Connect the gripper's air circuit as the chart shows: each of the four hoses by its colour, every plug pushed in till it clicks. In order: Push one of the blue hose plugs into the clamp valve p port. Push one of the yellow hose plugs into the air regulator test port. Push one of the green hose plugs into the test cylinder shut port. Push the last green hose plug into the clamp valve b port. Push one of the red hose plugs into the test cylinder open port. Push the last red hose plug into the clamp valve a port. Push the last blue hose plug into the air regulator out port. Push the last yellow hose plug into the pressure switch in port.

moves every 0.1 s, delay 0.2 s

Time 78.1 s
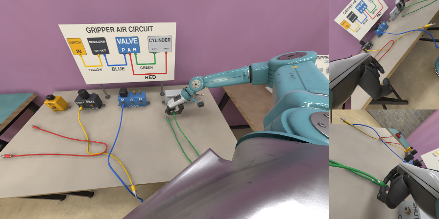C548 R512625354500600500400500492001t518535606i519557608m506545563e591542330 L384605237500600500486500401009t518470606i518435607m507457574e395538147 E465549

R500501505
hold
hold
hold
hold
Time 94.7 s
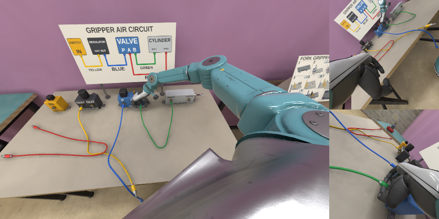C548 R462627369500600495400500499000t518536605i519558607m506544563e542550342 L384605237500600500486500401009t518470606i518435607m507457574e395538147 E465549

hold
hold
R500499506500500500500
R500499510
R501499511
R501500510501500500500
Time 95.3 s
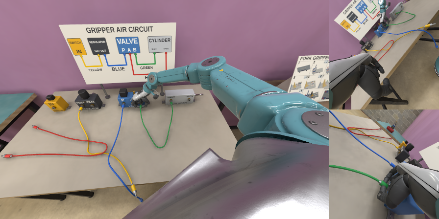C548 R461627371500600495400500499000t518536605i519558607m506544563e541551342 L384605237500600500486500401009t518470606i518435607m507457574e395538147 E465549

R501499512501500500500
R501499513
hold
hold
hold
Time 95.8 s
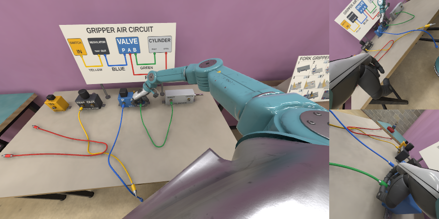C548 R461627373500600495400500497000t520536605i519558607m506544563e539552342 L384605237500600500486500401009t518470606i518435607m507457574e395538148 E465549

hold
R501499504
R501499500
R501500498
R500500497
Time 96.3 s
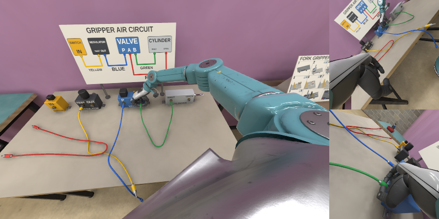C548 R461627372500600496400500498000t518536605i519558607m506544563e540552341 L384605237500600500486500401009t518470606i518435607m507457574e395538147 E465549

R500500497
hold
hold
R500500500500500500500
hold
hold
